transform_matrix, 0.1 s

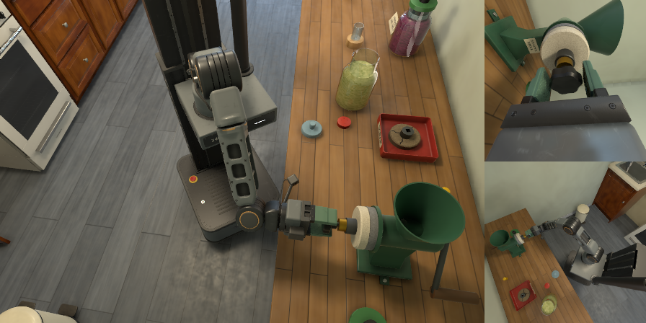R 658 74 175, 56 83 1, -6 3 100, 55. Base. Camera 836 -194 890, -51 18 -84, 41 91 -5
matrix: -0.830 -0.060 0.555 0.658 0.554 0.030 0.832 0.074 -0.066 0.998 0.008 0.175; gripper: 0.055
base: 0.000 0.000 0.000

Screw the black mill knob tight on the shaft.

matrix: -0.706 -0.435 0.559 0.659 0.480 0.286 0.829 0.074 -0.521 0.854 0.007 0.175
